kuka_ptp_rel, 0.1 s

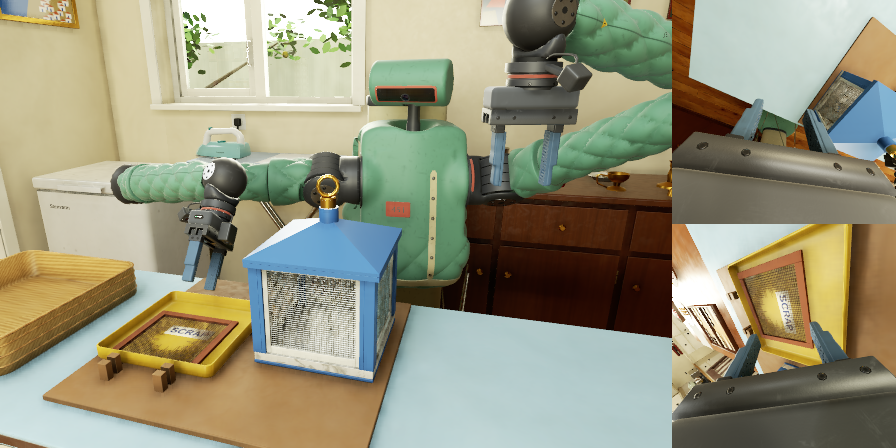R joints -26 89 40 141 -113 83 -25, 562 -453 96, 58 -14 -81, -78 19 -59, 70. L joints 121 34 -92 99 118 -101 68, 699 71 323, 0 0 -100, 0 -100 0, 56. Torso joints 453. Camera 1340 -160 455, -95 -4 -30, -4 100 -1

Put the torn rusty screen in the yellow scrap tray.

R: PTP_REL {A1 -0.33, A2 1.69, A3 2.36, A4 -1.83, A5 4.33, A6 1.29, A7 -0.95}
